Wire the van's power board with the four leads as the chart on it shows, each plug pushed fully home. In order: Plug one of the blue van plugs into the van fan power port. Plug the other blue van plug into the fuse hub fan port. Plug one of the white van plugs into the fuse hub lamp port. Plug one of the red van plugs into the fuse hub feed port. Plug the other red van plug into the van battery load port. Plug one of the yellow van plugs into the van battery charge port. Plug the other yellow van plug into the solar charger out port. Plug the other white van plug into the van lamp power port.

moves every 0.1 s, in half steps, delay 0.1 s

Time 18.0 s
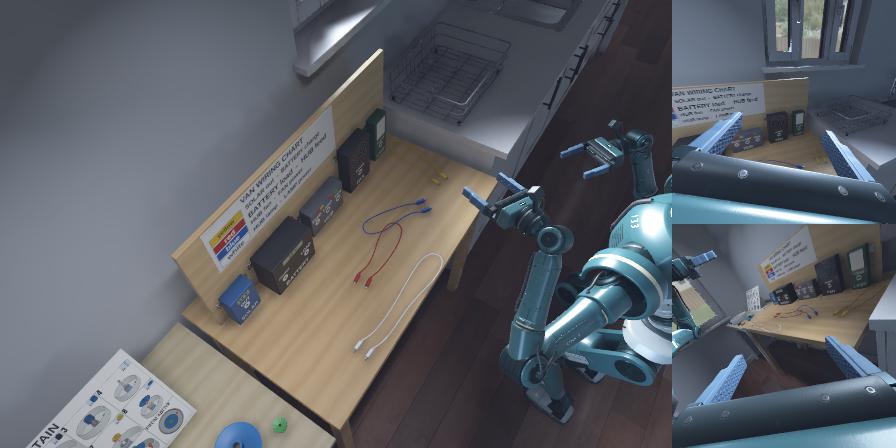C555 R667783500405515473477523594110e748837485 L574722435445508583582524552110e590772339

hold
R500496500 L500496500
R500488500e500488500 L500488500e500488500
R500474500e501472497 L500474500e499476503
R500462500e501460497 L500462500e499464503
R500454500e500456504 L500454500e502450495
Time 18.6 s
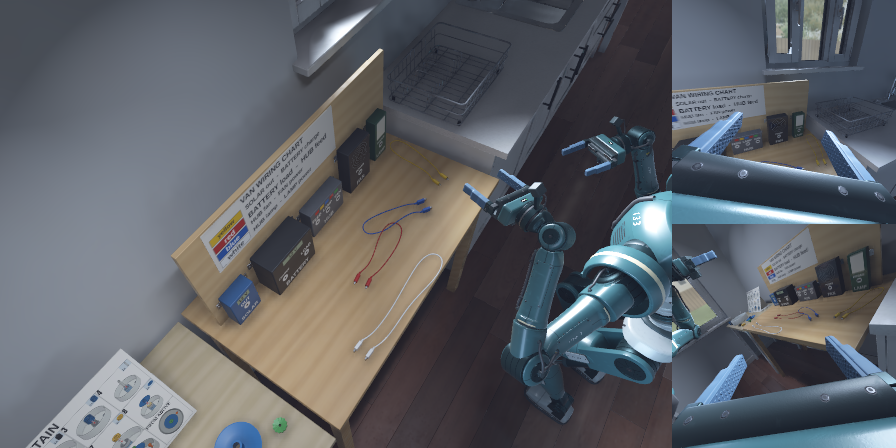C555 R667778500405515473477523594110e748835485 L574718435445508583582524552110e590769339

R500448500e496454511 L500448500e506438489
R500452500e498456505 L500452500e504446494
R500454500e499456503 L500454500e501452497
R500458500e500458500 L500458500e500458500
R500458500e500458500 L500456500e500458500
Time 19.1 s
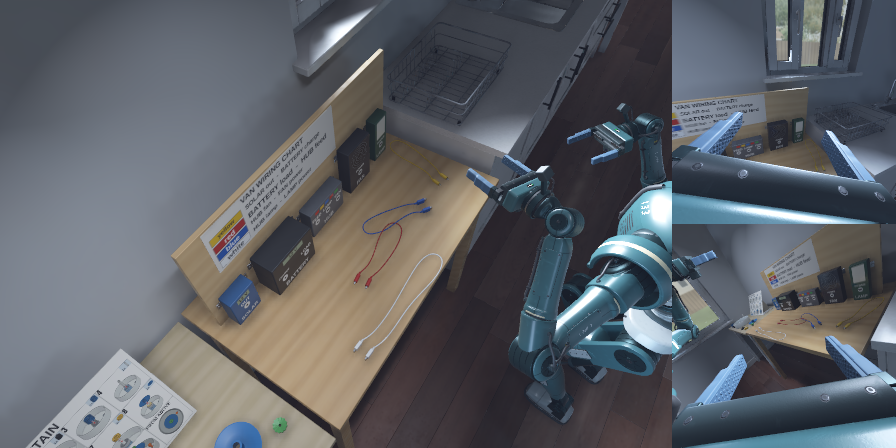C555 R667765500405515473477524594110e747822487 L574705435445508583582524552110e591755337

R500458500e500458500 L500458500e498460501
R500458500e500458500 L500458500e498460501
R500460500e499460498 L500460500e499460503
R500462500e501462497 L500462500e499464503
R500460500e501460497 L500462500e498462501
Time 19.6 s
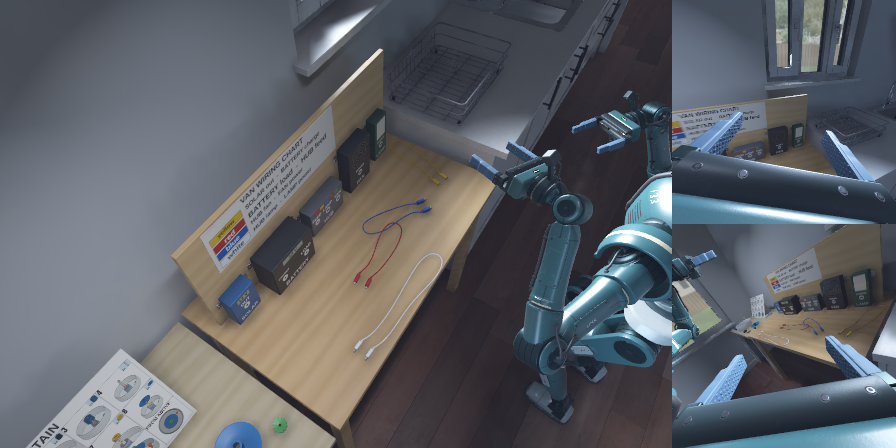C555 R667754500405515473477523594110e747811487 L574694435445508583582524552110e591743337

R500458500e500458500 L500458500e500458500
R500460500e501460497 L500460500e498460501
R500464500e503460492 L500464500e496470506
R500474500e505466487 L500476500e493484514
R500488500e502482490 L500486500e495494509
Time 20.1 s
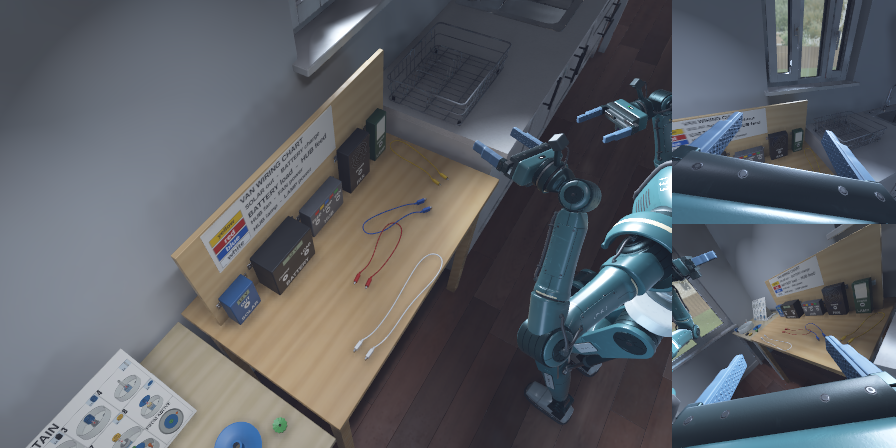C555 R667744500405515473477523594110e748800486 L574684435445508583582524552110e591733338

hold
hold
hold
R500498500 L500500500
hold
B504501502
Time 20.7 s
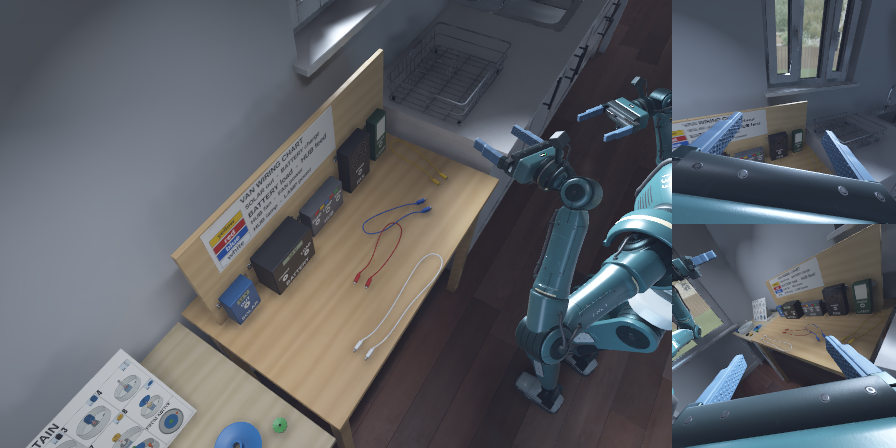C555 R667743500405515473477523594110e748798485 L574683435445508583582524552110e590733339

B512505505
B523510510
B533514515
B543518520
B550521523
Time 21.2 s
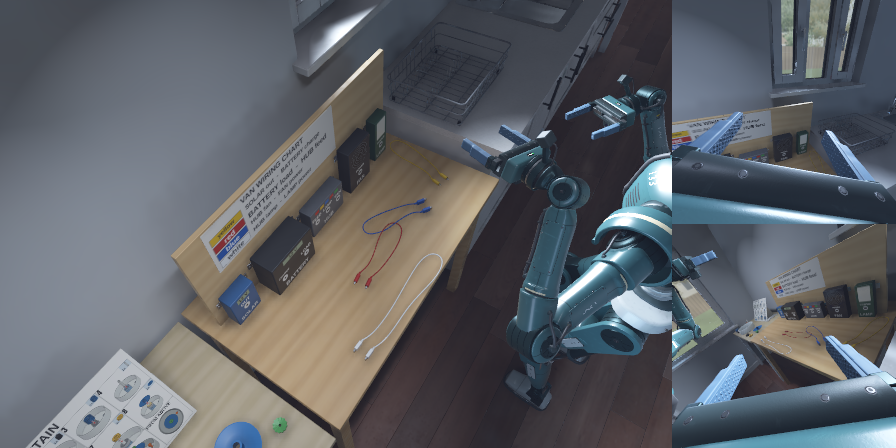C555 R657743503406515470474523594110e737798490 L565683435443508581580524555110e583733340

B555523525
B559525527
B561526528
B560526528
B558525527
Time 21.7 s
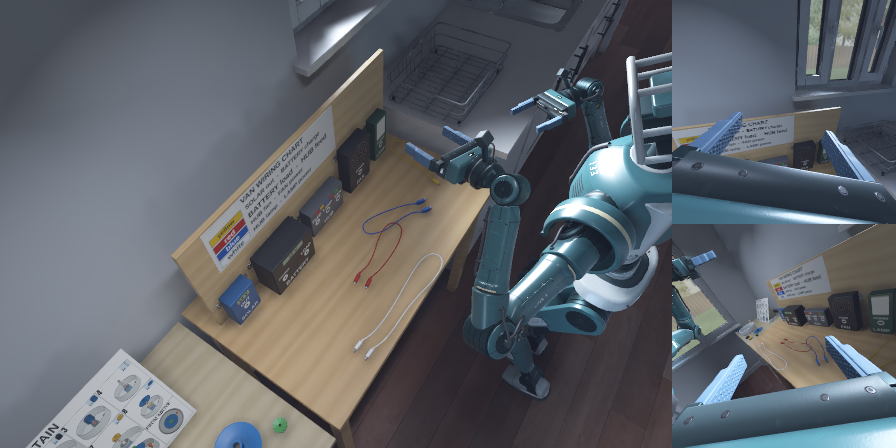C555 R618743511409515461465524591110e700798506 L533683435435508576575524562110e561733342

B554523525
B548520522
B540517518
B529513514
B520508510
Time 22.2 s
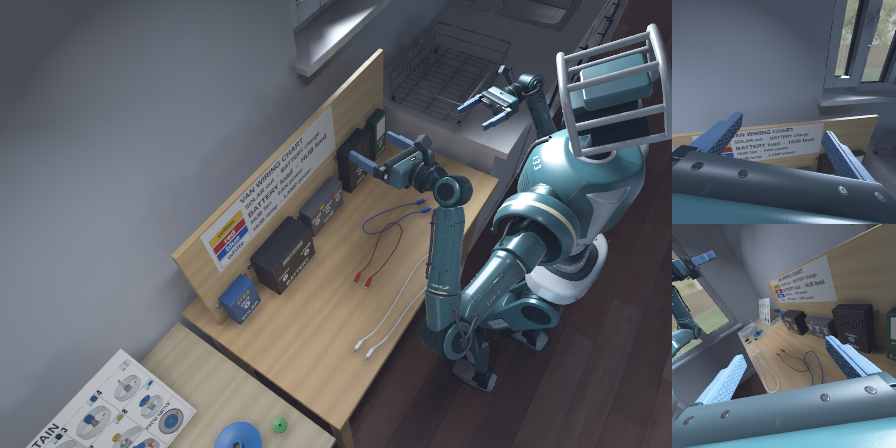C555 R582743515413515453457524587110e664798518 L504683433429508570569523568110e540733342

B509503505
hold
hold
hold
hold
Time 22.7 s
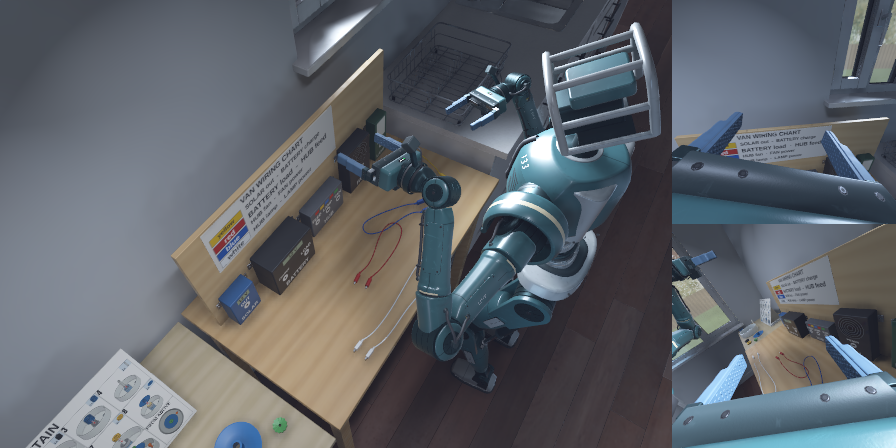C555 R576743516414515452456523587110e657798520 L500683431427508568568524570110e537733342

hold
hold
E499500
E486507
E459519
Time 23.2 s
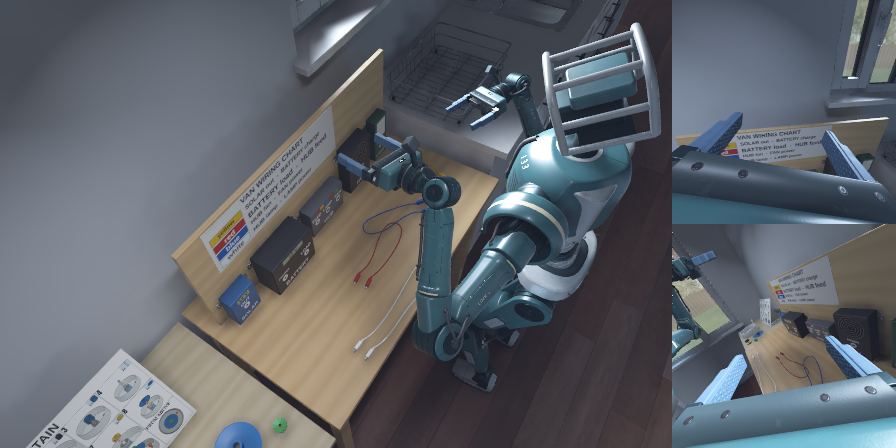C555 R575743516414515452456523587110e657798520 L499683431427508568568524570110e537733342

E430533
E412540
E416539
E440527
hold
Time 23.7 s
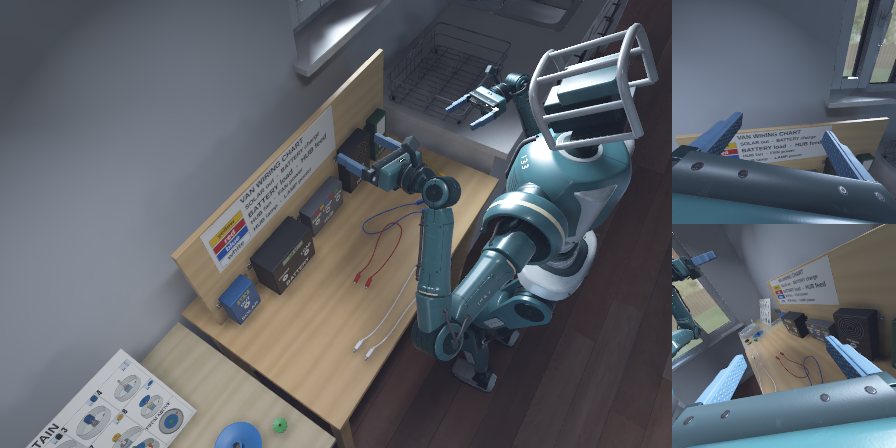C555 R575743516414515452456523587110e657798520 L499683431427508568568524570110e537733342

hold
hold
hold
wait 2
L501536529494512499500
L502570558488524497500
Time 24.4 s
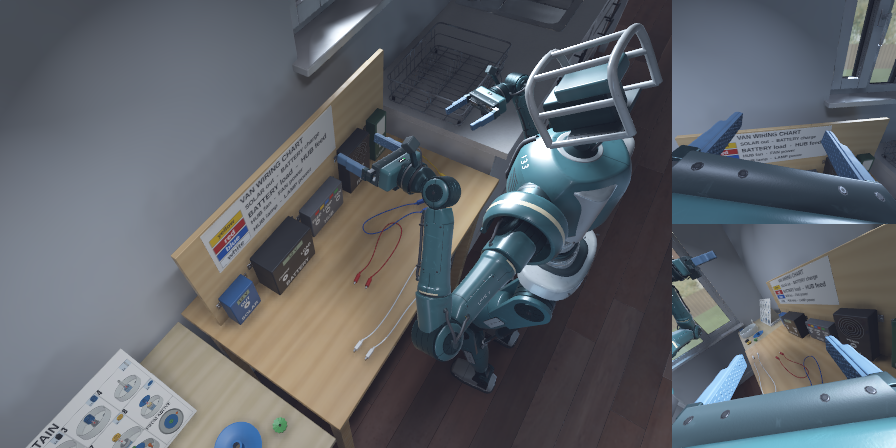C555 R575743516414515452456523587110e657798520 L499683431427508568568524570110e537733342

L502586568485530496500
L505584565483530497487
L508586566483530497500
L506584563485530496477
L507584561485530496500
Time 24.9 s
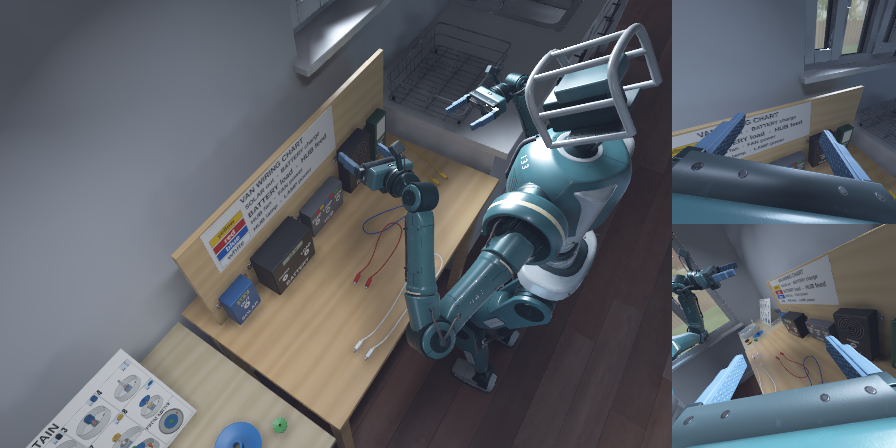C555 R575743516414515452456523587110e657798520 L501704448447520582583530547098e534742346

L510586562485532496482
L513586559483530497500
L515586555483530497482
L516586553485530496500
L519586550485530496482
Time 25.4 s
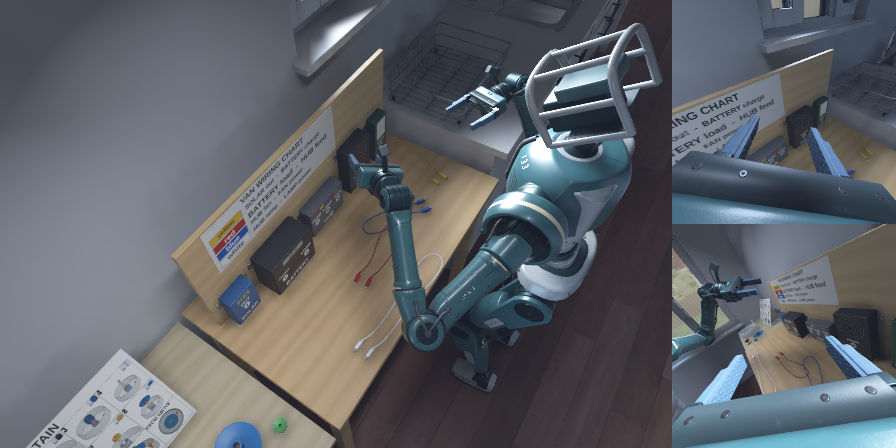C555 R575743516414515452456523587110e657798520 L504727464473534590594531516063e531750353

L522586548483530497500
L524588547482530496483
L526588543484530494500
L529586541485530496500
L532586538483532497500
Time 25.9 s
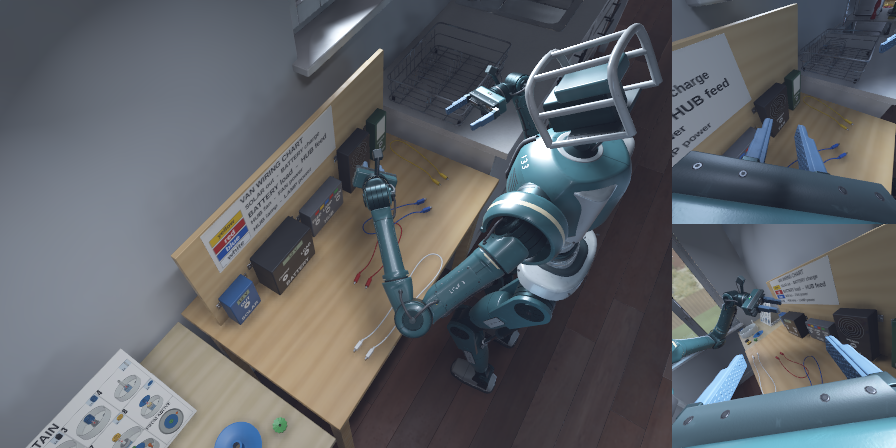C555 R575743516414515452456523587110e657798520 L510751477500548588595528485032e528759365

L535586534483530497500
L535588531483530497500
L538586529485530496500
L540584528485530496500
L542584524483530497500
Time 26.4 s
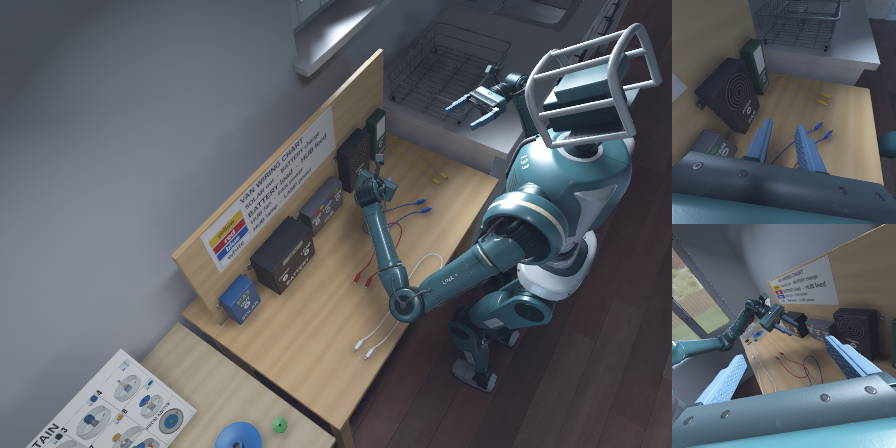C555 R575743516414515452456523587110e657798520 L520774487526559576586521454032e527767377

L544586523483530497500
L545586522483530497500
L547586520483530497500
L546582519485530496500
L547586518484530494500
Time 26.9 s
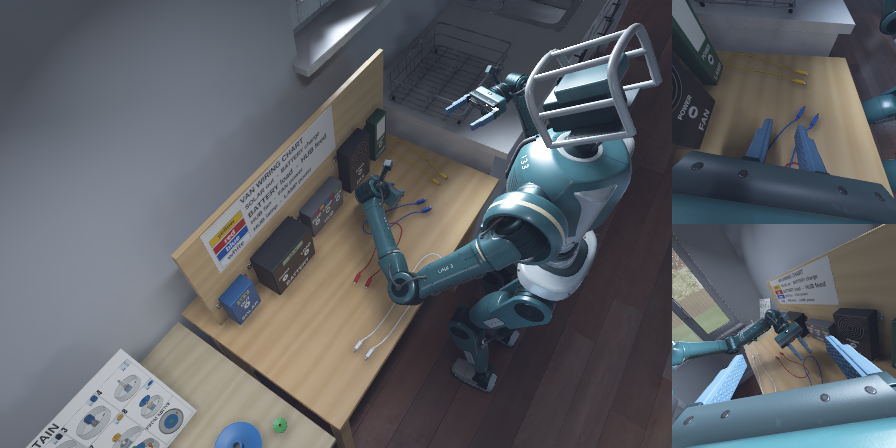C555 R575743516414515452456523587110e657798520 L531797493547568556570510429032e528772391

L543578516483528497500
L527548510490518500500
hold
hold
hold
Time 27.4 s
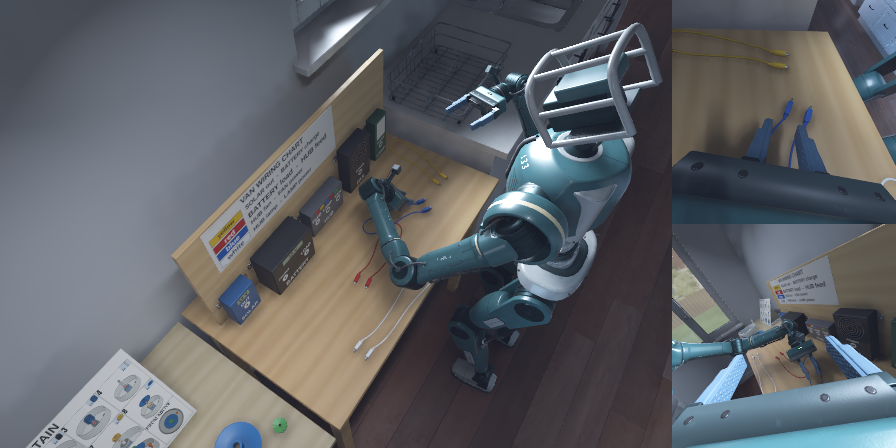C555 R575743516414515452456523587110e657798520 L540813496558572538554500416032e530775403

L500500500
hold
L503502500
L520510510
L538520519e518520514
L549524524
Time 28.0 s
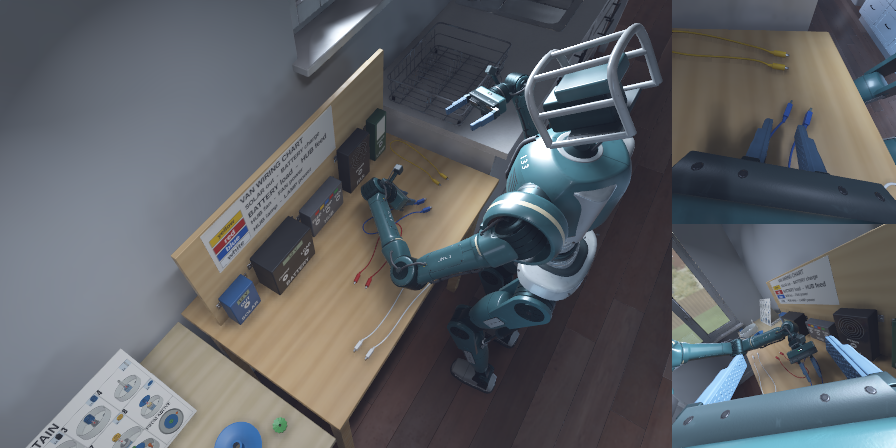C555 R575743516414515452456523587110e657798520 L543814497558572538555500416032e530776403

L545522524
L529522516
L515522507
L507522503
L505520504
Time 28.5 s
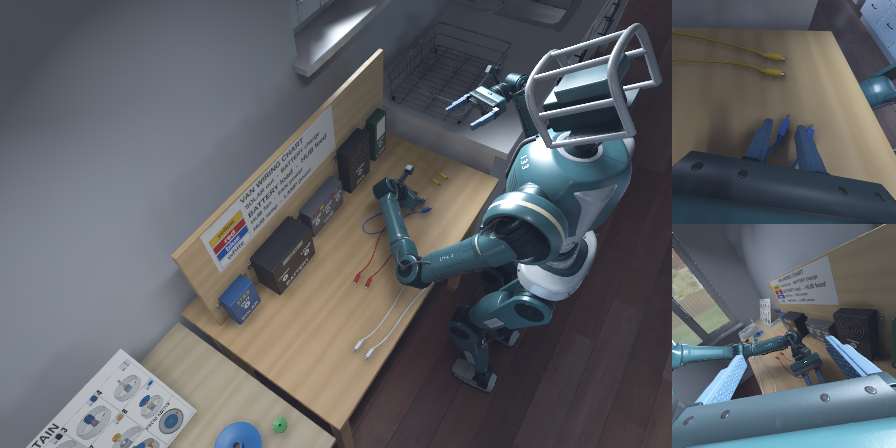C555 R575743516414515452456523587110e657798520 L551820502558572538555500416032e535780407

L502518503
L501516502
L500510500
hold
hold
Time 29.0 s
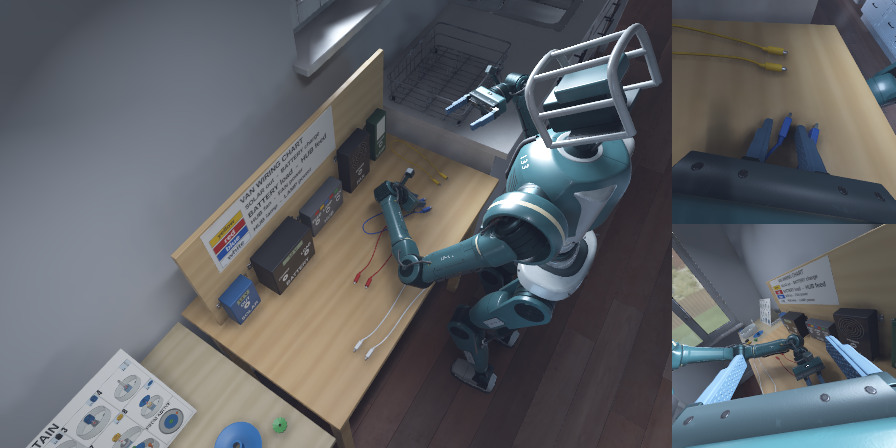C555 R575743516414515452456523587110e657798520 L552824502558572538555500416032e536781408

L500504500
L499508498
hold
L500502500
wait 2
L500504500
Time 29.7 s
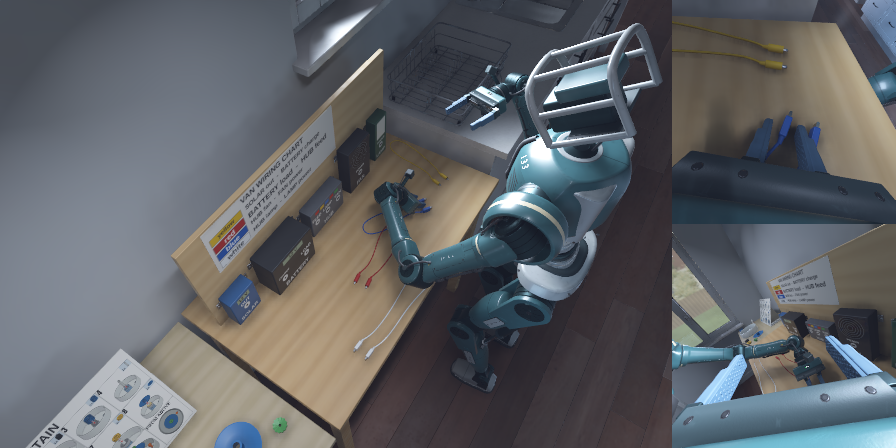C555 R575743516414515452456523587110e657798520 L552825502558572538555500416032e536781408

L500506500
L500506500
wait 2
L500502500
L500498500498500501500
L504498502
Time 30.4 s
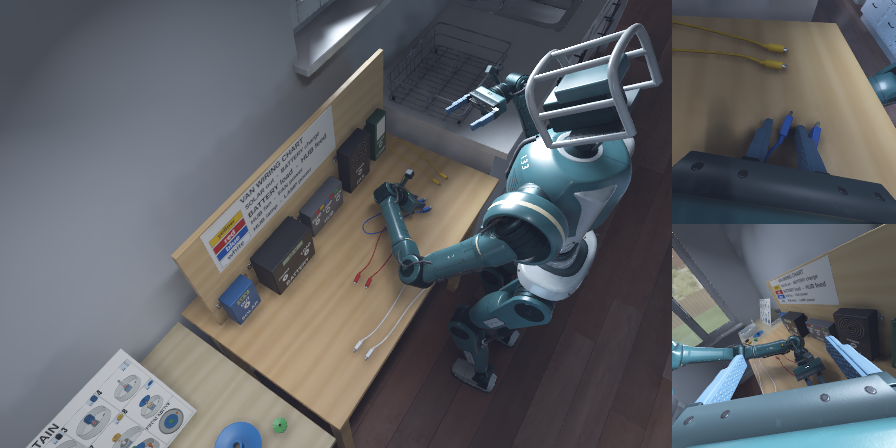C555 R575743516414515452456523587110e657798520 L552825502558572538555500416032e536781408

L507498503
L506502501
L503506500
hold
hold
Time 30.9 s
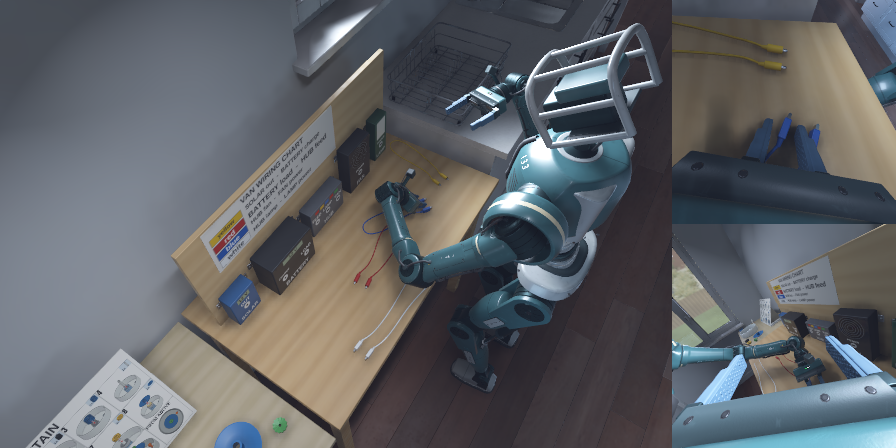C555 R575743515414515452456523587110e657798520 L553826502558572538555500416032e537781408

L500504500500500500468
hold
hold
hold
hold
hold
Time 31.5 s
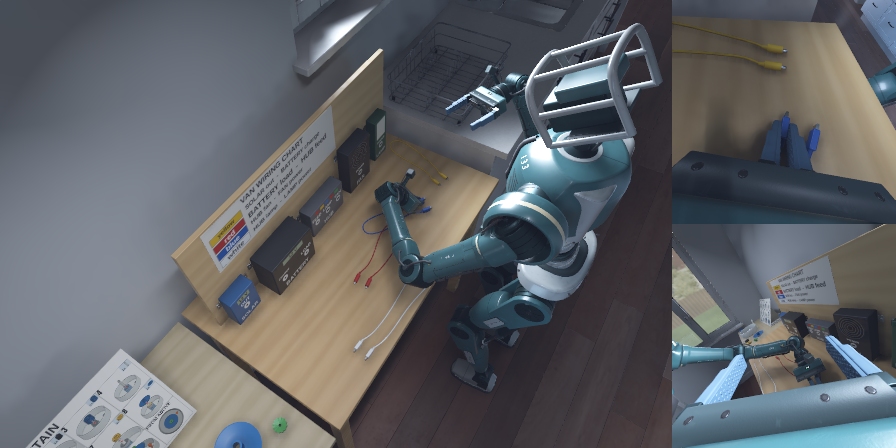C555 R575743516414515452456523587110e657798520 L553825502558572538555500416009e537782408

L501500502
L501482502500500497500
L500458503504500492500
L495442504509498486500
L494440505512498479500
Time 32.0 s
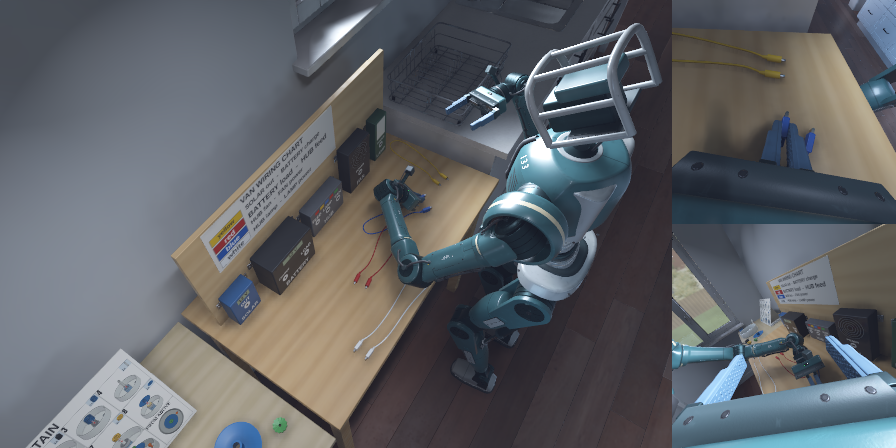C555 R575743516414515452456523587110e657798520 L553820503561569539555499416009e536781408

L492442506513496473500
L490444507515496469500
L490452507517494468500
L491462509517494468500
L489474508514492468500
